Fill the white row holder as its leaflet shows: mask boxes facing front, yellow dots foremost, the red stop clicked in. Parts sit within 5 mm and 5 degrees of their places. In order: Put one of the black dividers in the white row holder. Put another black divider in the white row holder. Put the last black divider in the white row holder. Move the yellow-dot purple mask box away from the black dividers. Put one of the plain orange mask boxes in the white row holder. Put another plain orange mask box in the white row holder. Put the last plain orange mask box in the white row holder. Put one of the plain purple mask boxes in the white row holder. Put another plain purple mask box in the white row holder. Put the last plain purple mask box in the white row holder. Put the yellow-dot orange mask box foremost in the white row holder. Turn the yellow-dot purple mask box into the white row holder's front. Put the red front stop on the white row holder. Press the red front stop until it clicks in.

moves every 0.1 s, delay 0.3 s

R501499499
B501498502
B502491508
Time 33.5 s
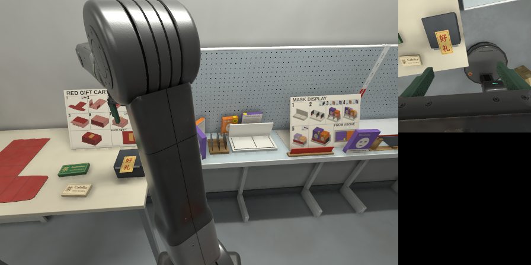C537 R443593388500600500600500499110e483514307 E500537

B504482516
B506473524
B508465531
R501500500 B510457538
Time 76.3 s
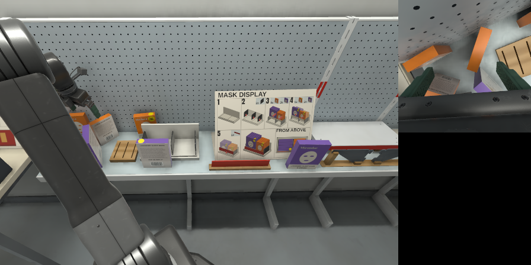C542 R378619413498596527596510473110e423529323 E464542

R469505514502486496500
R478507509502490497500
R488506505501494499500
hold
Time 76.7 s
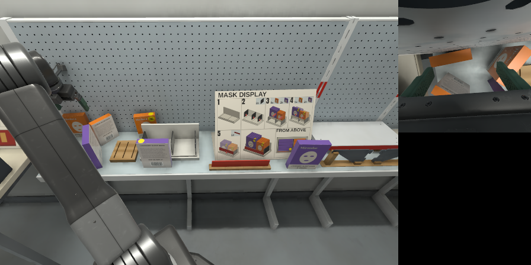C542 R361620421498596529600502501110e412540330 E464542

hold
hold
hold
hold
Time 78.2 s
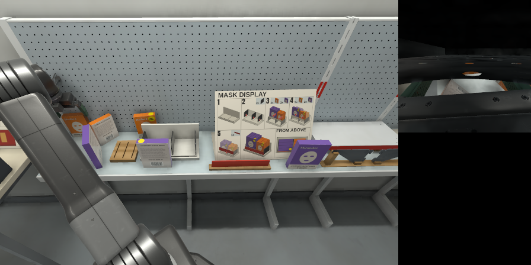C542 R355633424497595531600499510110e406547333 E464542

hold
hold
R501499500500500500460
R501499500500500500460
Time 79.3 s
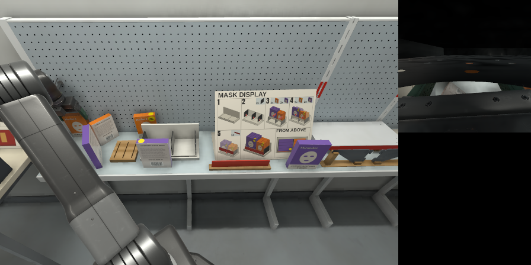C542 R355637424497595531600500510094e405549334 E464542

R500461498
R501451499
R502446499
R505448498
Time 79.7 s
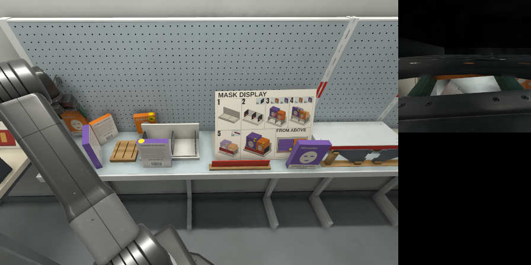C542 R355632423497595531600500510094e406547333 E464542

R517454495
R532463490500500501500
R544478487500501502500
R550491485
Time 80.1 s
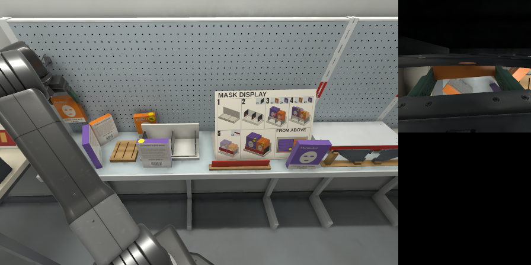C542 R355610423497595531600500510093e410542330 E464542

R552498486500501501500
R552499486500501501500
R553499488500501501500
R554499489500502501500
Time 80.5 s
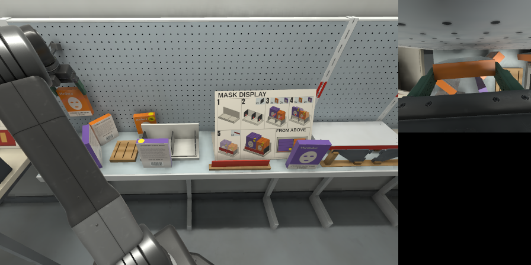C542 R372600418496595531600502509093e423529322 E464542

R554499491500502501500
R553499492500501501500
R554499493500501501500
R554498493501501501500
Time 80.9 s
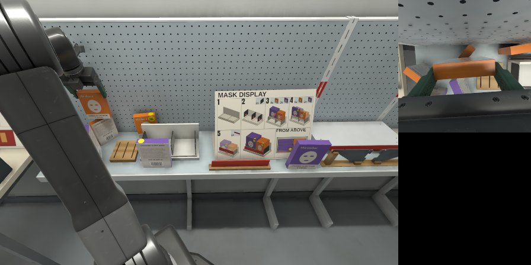C542 R395600413494595532600504507093e437520314 E464542

R554498494501501501500
R553499494500501501500
R553499495500501501500
R554499495500501501500
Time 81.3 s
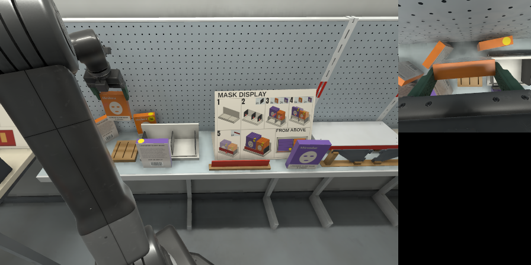C542 R418600410492594532600506506093e448515307 E464542

R554499495500502501500
R554499495500502501500
R553498496500501501500
R553499496500501501500
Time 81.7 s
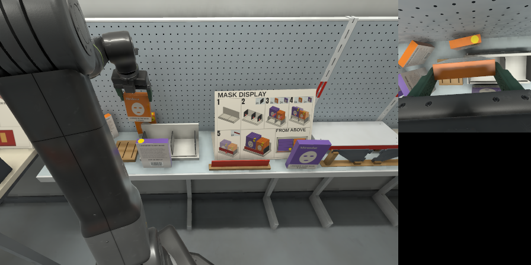C542 R441600408491594533600508505093e456512303 E464542

R553500496500501501500
R552502496500501501500
R544514498500501501500
R533526499
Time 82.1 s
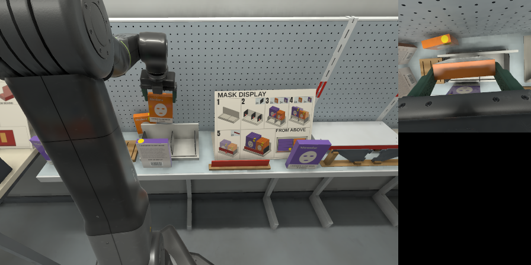C542 R465600406489594533599511503093e462512301 E464542

R517528501500501500500
R505522501
R499512500
hold
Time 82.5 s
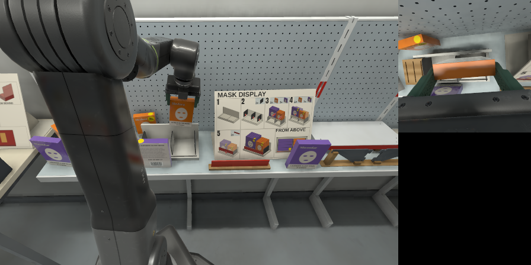C542 R484606405488594533599512502093e467513305 E464542

hold
hold
hold
hold
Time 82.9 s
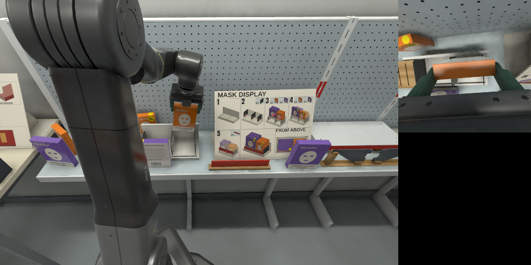C542 R485613406488594533599512501093e468514308 E464542

R498499499
hold
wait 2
R498505498
R498510497
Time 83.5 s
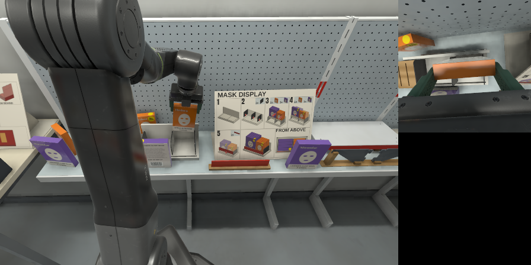C542 R485613406488594533599512501093e468514308 E464542

R502509498
R505505499500500499500
R500505500501500495500
R493508500501500491500
